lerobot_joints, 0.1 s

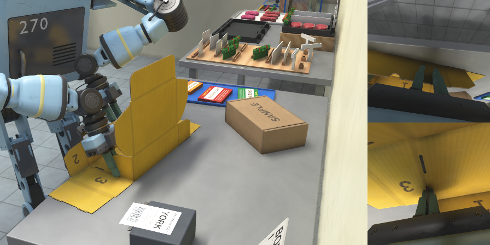R joints 81 25 -103 95 -141 61 -107, 489 -73 18, 42 11 -90, -26 97 -1, 3. L joints 96 8 -129 124 -139 89 -35, 315 79 55, 48 17 -86, -27 96 4, 20. Torso joints 489. Base. Camera 1294 -691 659, -60 67 -44, 73 68 2
{"right_j1.pos": 80.6, "right_j2.pos": 25.2, "right_j3.pos": -102.6, "right_j4.pos": 95.4, "right_j5.pos": -141.0, "right_j6.pos": 60.9, "right_j7.pos": -107.3, "right_grip.pos": 2, "left_j1.pos": 96.1, "left_j2.pos": 8.2, "left_j3.pos": -128.5, "left_j4.pos": 124.0, "left_j5.pos": -138.6, "left_j6.pos": 89.5, "left_j7.pos": -34.7, "left_grip.pos": 18, "t1.pos": 488.9, "forward.pos": 0.0, "left.pos": 0.0, "turn_left.pos": 0.0}

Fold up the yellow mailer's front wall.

{"right_j1.pos": 80.0, "right_j2.pos": 24.7, "right_j3.pos": -103.2, "right_j4.pos": 93.9, "right_j5.pos": -140.4, "right_j6.pos": 59.5, "right_j7.pos": -108.8, "right_grip.pos": 3, "left_j1.pos": 94.5, "left_j2.pos": 10.1, "left_j3.pos": -133.5, "left_j4.pos": 128.0, "left_j5.pos": -142.8, "left_j6.pos": 92.8, "left_j7.pos": -30.7, "left_grip.pos": 16, "t1.pos": 488.1, "forward.pos": 0.0, "left.pos": 0.2, "turn_left.pos": 0.0}
